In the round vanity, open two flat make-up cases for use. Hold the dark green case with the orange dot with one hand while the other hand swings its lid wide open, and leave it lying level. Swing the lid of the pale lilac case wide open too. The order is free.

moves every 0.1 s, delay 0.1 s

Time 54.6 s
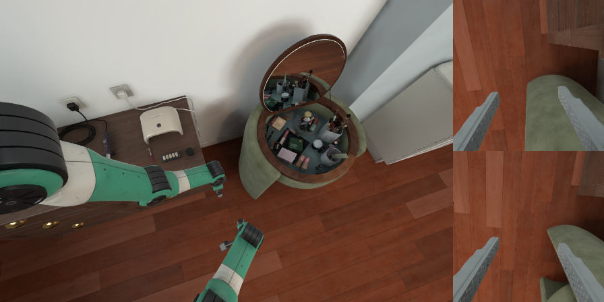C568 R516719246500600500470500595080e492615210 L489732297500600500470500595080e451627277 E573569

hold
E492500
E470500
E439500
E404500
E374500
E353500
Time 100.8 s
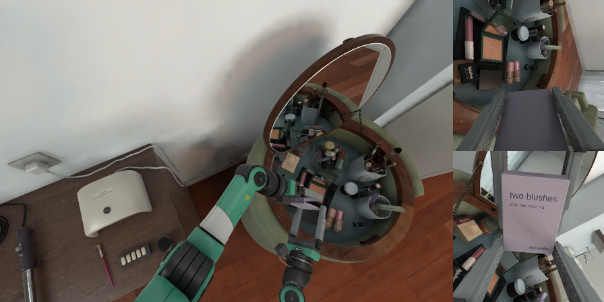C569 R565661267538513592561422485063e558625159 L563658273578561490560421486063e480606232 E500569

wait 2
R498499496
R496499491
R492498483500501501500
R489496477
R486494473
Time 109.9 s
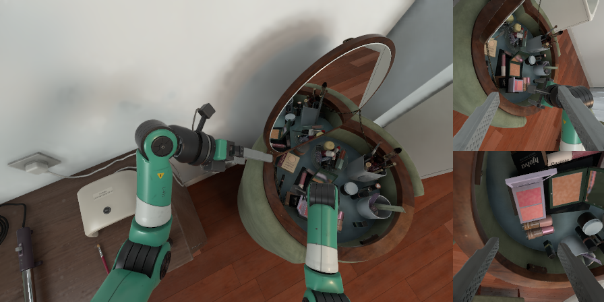C569 R584679260541591491564479574080e551627207 L518620291577563507564425482080e459610236 E500569

hold
hold
hold
hold
hold
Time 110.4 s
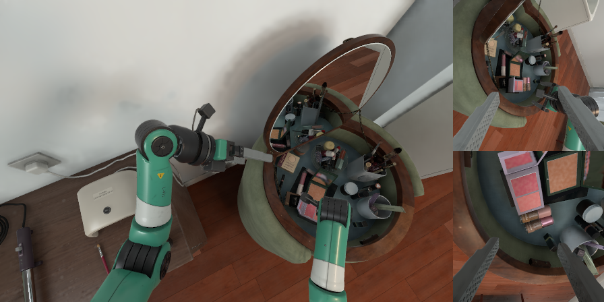C569 R587679256542591495566474570080e551628201 L518620291577563507564425482080e459610236 E500569

hold
hold
hold
hold
hold
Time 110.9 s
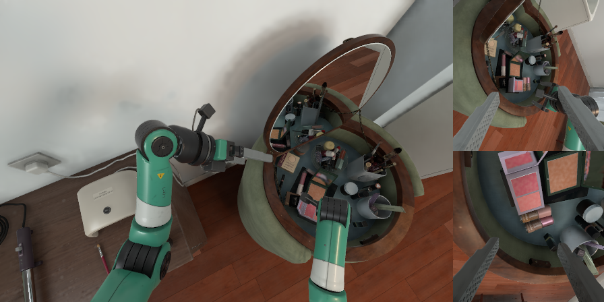C569 R587679256542591495566474571080e551628201 L518620291577563507564425482080e459610236 E500569

done
